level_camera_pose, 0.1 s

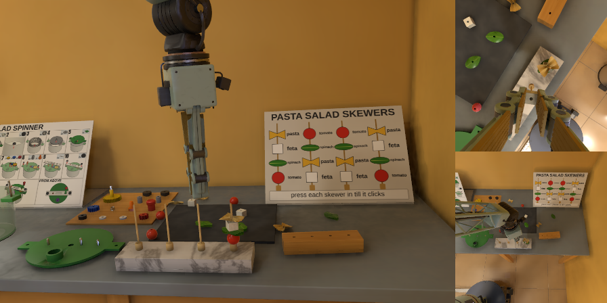R -75 227 752, 1 100 1, 28 1 -96, 20. Base. Camera 404, -1 21 98, 100 6 0
R481557438501600501528501404020 B500500500

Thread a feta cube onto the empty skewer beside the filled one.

R480557437500600500529500404000
